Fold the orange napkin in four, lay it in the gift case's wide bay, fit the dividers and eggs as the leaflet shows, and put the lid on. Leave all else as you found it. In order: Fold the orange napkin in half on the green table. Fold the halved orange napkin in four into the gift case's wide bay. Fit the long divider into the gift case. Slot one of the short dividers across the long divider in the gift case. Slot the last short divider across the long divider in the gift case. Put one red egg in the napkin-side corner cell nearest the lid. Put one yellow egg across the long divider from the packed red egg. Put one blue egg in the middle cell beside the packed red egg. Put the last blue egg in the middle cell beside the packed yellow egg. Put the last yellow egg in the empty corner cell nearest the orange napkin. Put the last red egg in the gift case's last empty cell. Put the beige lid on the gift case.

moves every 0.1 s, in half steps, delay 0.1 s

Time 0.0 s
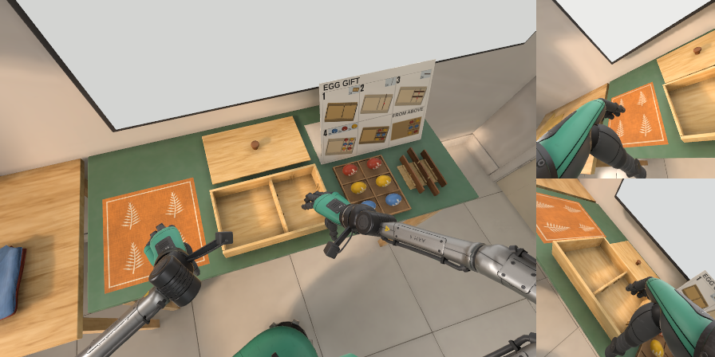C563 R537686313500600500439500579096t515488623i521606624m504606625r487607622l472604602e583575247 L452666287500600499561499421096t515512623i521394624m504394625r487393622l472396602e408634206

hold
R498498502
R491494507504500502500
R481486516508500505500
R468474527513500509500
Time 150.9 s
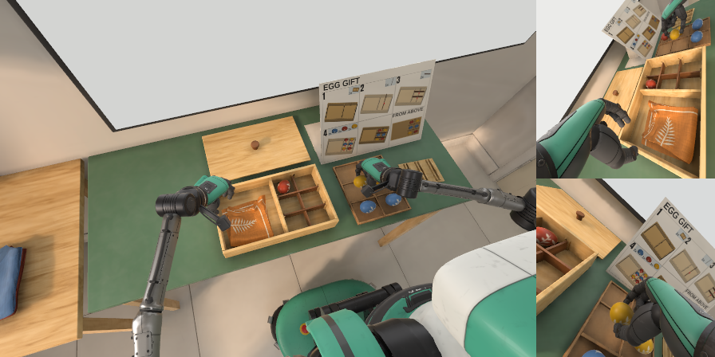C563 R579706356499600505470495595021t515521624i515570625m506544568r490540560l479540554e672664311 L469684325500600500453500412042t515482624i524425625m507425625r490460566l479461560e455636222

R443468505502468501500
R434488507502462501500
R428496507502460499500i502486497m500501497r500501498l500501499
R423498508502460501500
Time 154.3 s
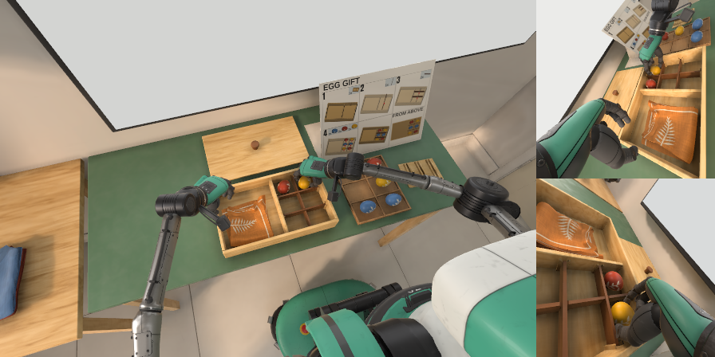C563 R534718359494600506410492544024t513520624i515574626m506545563r490542556l478542551e640668321 L469685325500600500453500412042t515482624i524425625m507425625r490460566l479461560e455636222

Rt502495500
Rt502494501
R502496499t502494500
R502470499t502493500
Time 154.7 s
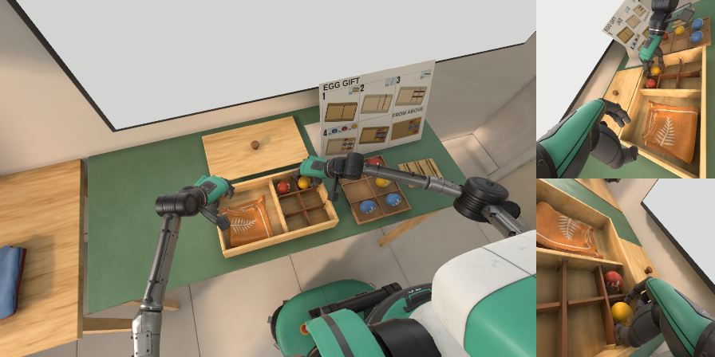C563 R534718359494600506410492543025t513519624i515575625m506545563r490542556l478542551e640668321 L469685325500600500453500412042t515482624i524425625m507425625r490460566l479461560e455636222

R503442497t503491500i500503500m500500501r500500501l500500501e508476515
R512426493500504500500t503492500i500504500m500499505r500500503l500499504e517470515
R526430488500512500500t501499501i500504501m500498507r500499503l500499503
R547456482498522499500t500503501m500498508r500499507l501498505
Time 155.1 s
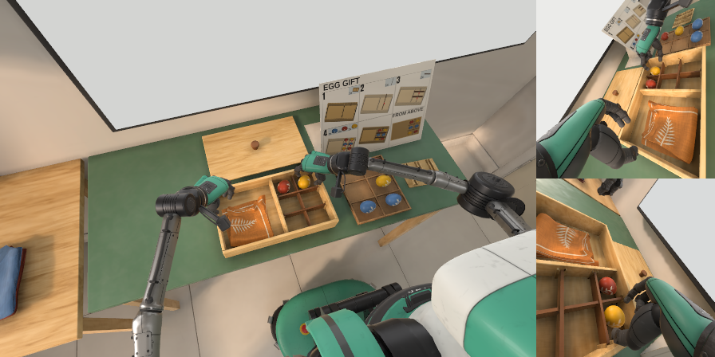C563 R535709358494600507411492544035t516511624i515577625m506544564r490542557l478541552e642664323 L469685325500600500453500412042t515482624i524425625m507425625r490460566l479461560e455636222

R566484472498530499500t499504500m500500506l501500503
R576498467498534501500m500501504l500500503
R578500465498536501500r500500502l500500502
R576502465496536499500r500500502
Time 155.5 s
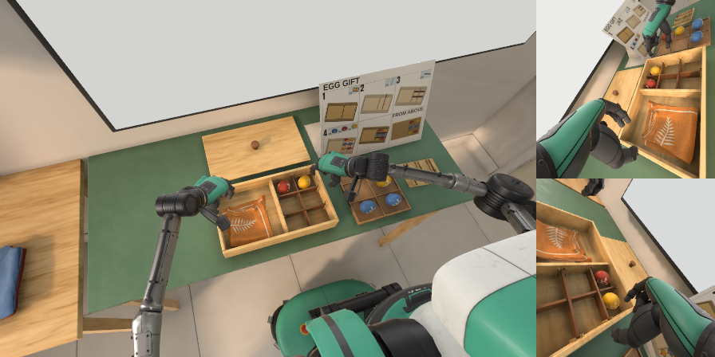C563 R548703353495600507422492561032t515514624i515579626m506543573r490541564l478540557e653664321 L469685325500600500453500412042t515482624i524425625m507425625r490460566l479461560e455636222

R576500467496534499500m500500501
R576500467496534499500l501500501
R577502467496536499500e553492473
R577502467498536499500e551488473
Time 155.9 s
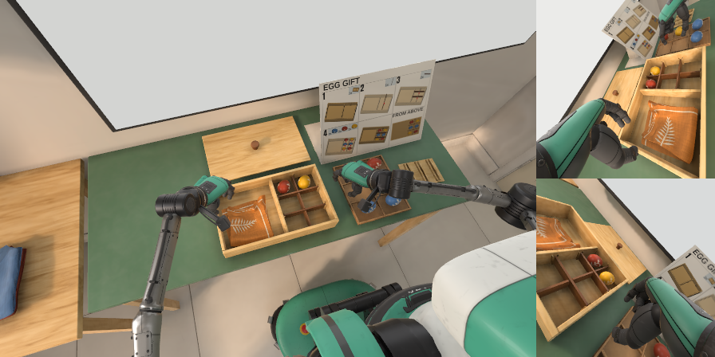C563 R564703346496600506440493580032t515514624i515579626m506544574r490541565l478540558e666665315 L469685325500600500453500412042t515482624i524425625m507425625r490460566l479461560e455636222

R576502467498536499500l500499501
R571506470496534499500
R561514473496532499500
R542530483499520498500
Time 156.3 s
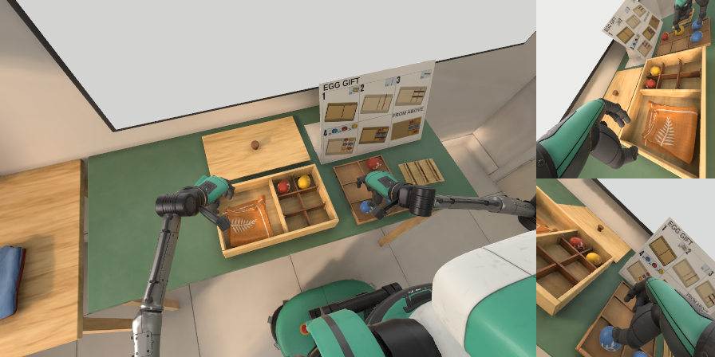C563 R580703340497600506463494593032t515514624i515579626m506544574r490541566l479539559e677663308 L469685325500600500453500412042t515482624i524425625m507425625r490460566l479461560e455636222

R521542491
R509530496
hold
hold
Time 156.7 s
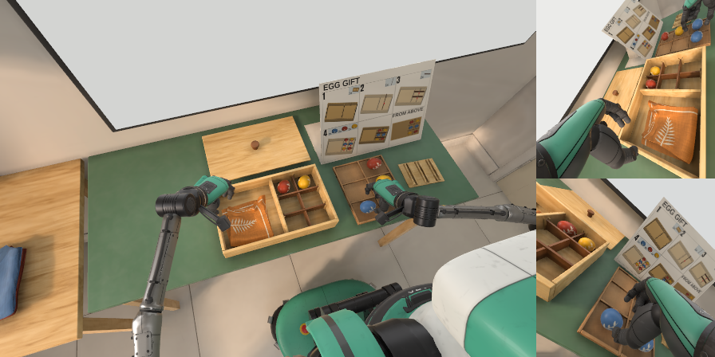C563 R586709337499600505471494595032t515514624i515579626m506544574r490541566l478539560e680663304 L469685325500600500453500412042t515482624i524425625m507425625r490460566l479461560e455636222

hold
R498522499500502500500
R500546500
R501552498
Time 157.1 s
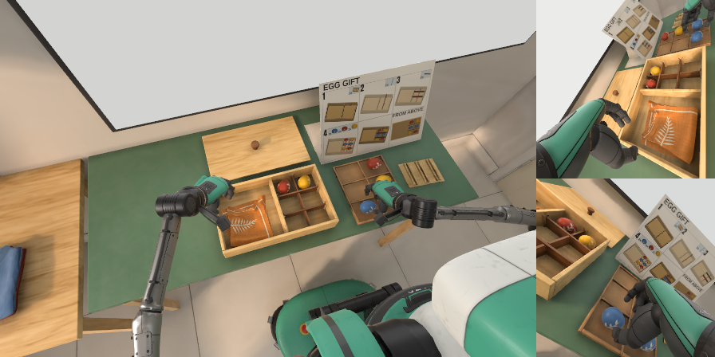C563 R586714337499600505471495596032t515514624i515579626m506544574r490541566l478539560e680665304 L469685325500600500453500412042t515482624i524425625m507425625r490460566l479461560e455636222

R501542498
R501524498499500502500
R500508500
hold
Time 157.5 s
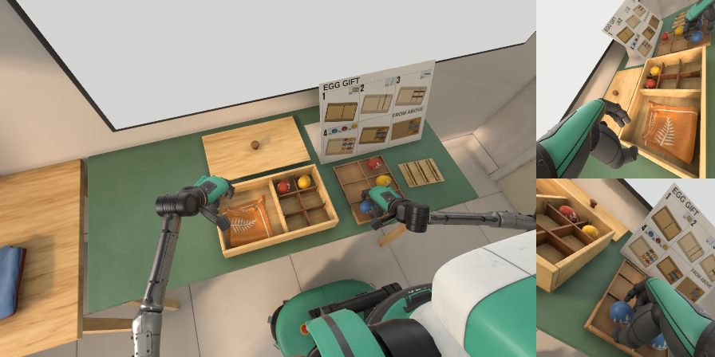C563 R586720337498600505472495596032t515514624i515579626m506544574r490541566l478539560e680667302 L469685325500600500453500412042t515482624i524425625m507425625r490460566l479461560e455636222

Rt500503500i500497499
Rt500505500i500495499
Ri500495500
Rt500504500i500496500
Rt500504500i500496500
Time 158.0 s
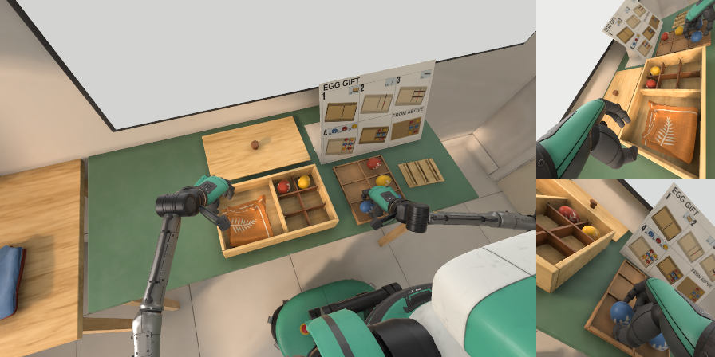C563 R586720337498600505472495596026t515518624i515575625m506544574r490541566l478539560e680667302 L469685325500600500453500412042t515482624i524425625m507425625r490460566l479461560e455636222

Ri500495500
Rt500503500i500501500
Ri500497500
Rt500508499i501492499m500500498r500500498l501501498
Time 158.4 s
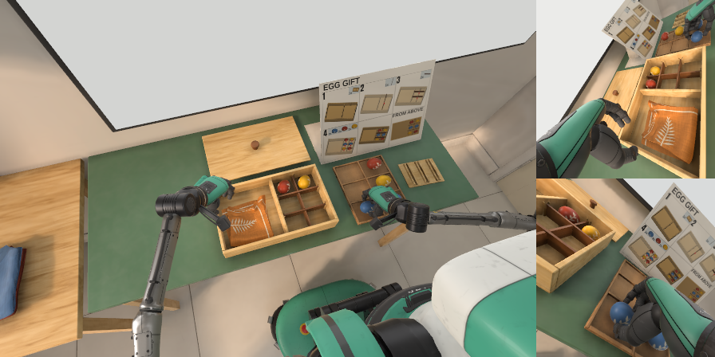C563 R586720337498600505472495596023t515520624i515574625m506544574r490541566l478539560e680667302 L469685325500600500453500412042t515482624i524425625m507425625r490460566l479461560e455636222

Rt501512498i502485497m500500497r500500497
R500494500t501513497m500500497l501501497
R500466500t501515497i501485497m500500497r500500497e501484511
R498434501m500500497r500500497l500500498
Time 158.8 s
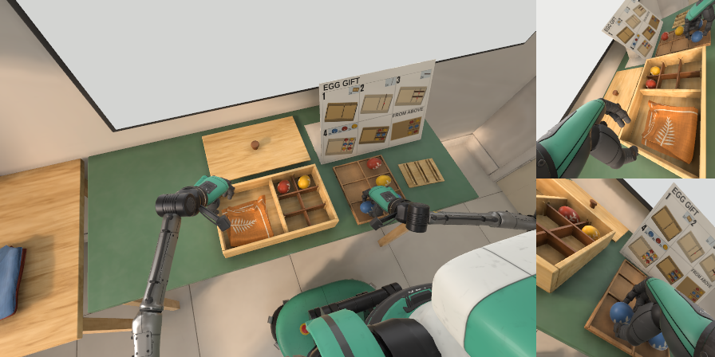C563 R586720337498600505472495596021t515521624i516571625m506544572r490541563l479540557e680667302 L469685325500600500453500412042t515482624i524425625m507425625r490460566l479461560e455636222

R485414500500498500500m500500497l500500498
R467414499500492500500m500500497r500500497l500500498
R441438502502480501500
R418468504504468501500m500500497r500501497l500501498
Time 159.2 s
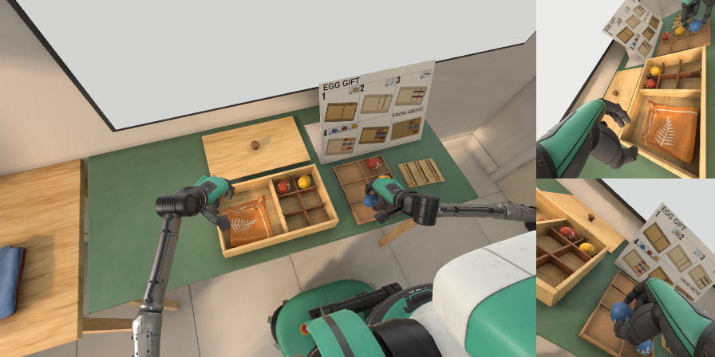C563 R581702337497600505468494594021t515521624i515571625m507544567r490540560l479540554e675664309 L469684325500600500453500412042t515482624i524425625m507425625r490460566l479461560e455636222

R401490504505464504500e436518536
R393498504505464504500m500500497r500501498l500501498e430516535
R391500503505462504500e427514532
R391500503507462506500m500501498r500501498l500501498e428510528
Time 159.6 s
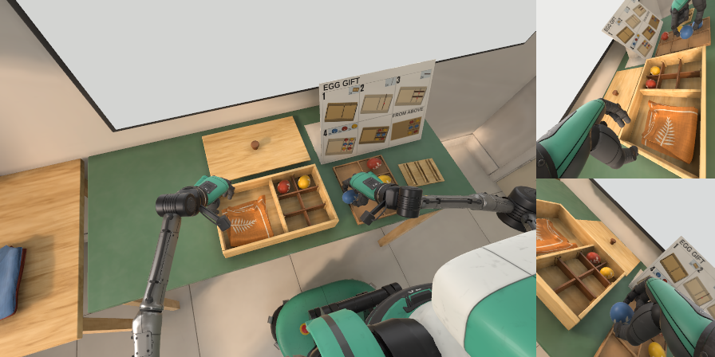C563 R563700338495600507447491585021t515521624i515571625m507544565r490541558l478541553e664667315 L469685325500600500453500412042t515482624i524425625m507425625r490460566l479461560e455636222

R391502503507464506500
R391500505505464505500
R391500505505462505500
R397502505505464505500
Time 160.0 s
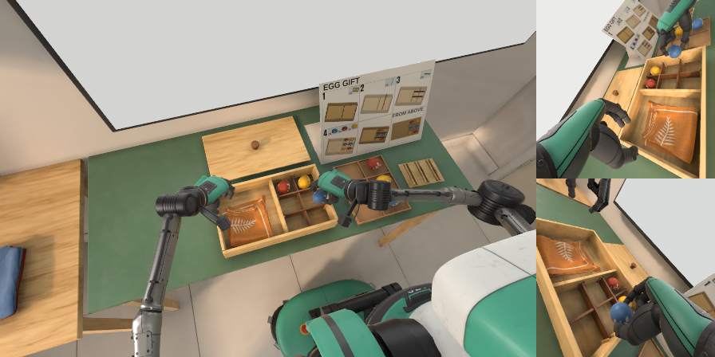C563 R540700338490599508427487567021t515521624i515571625m507545563r490542556l478542551e647669320 L469685325500600500453500412042t515482624i524425625m507425625r490460566l479461560e455636222

R418508502505472504500
R446514502505482504500e464496504
R475512501503490505500
R493504502
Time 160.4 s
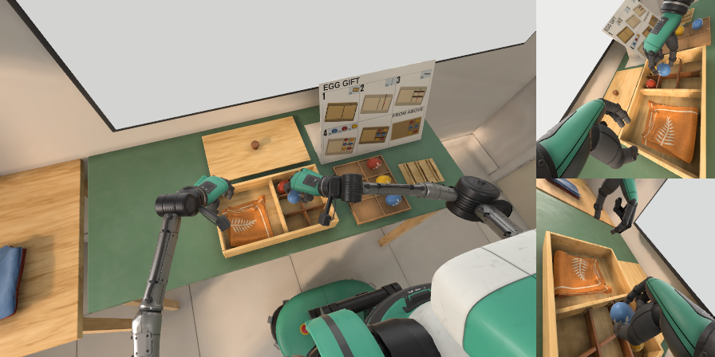C563 R521702339486599509414484549021t515521624i515571625m507545563r490542556l478542551e634667322 L469685325500600500453500412042t515482624i524425625m507425625r490460566l479461560e455636222

hold
hold
hold
hold
hold
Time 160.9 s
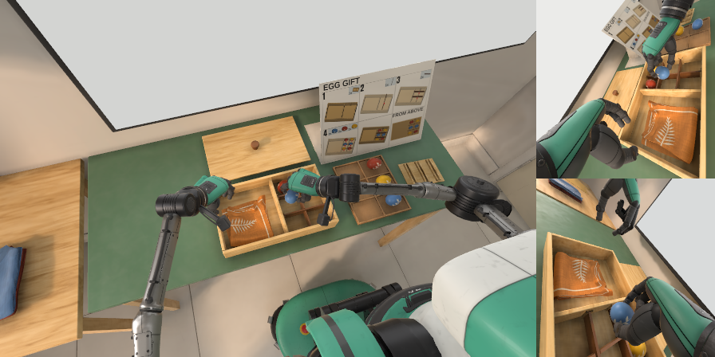C563 R521703339485598509414482548021t515521624i515571625m507545563r490542556l478542551e634668322 L469685325500600500453500412042t515482624i524425625m507425625r490460566l479461560e455636222

R502500499
hold
hold
hold
R501528498501500498500
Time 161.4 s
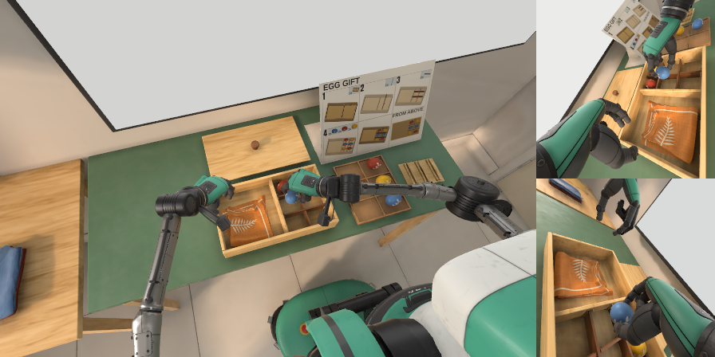C563 R521703339485598509414482548021t515521624i515571625m507545563r490542556l478542551e634668322 L469685325500600500453500412042t515482624i524425625m507425625r490460566l479461560e455636222

R503554497
R503562497
R501554498
R499542498
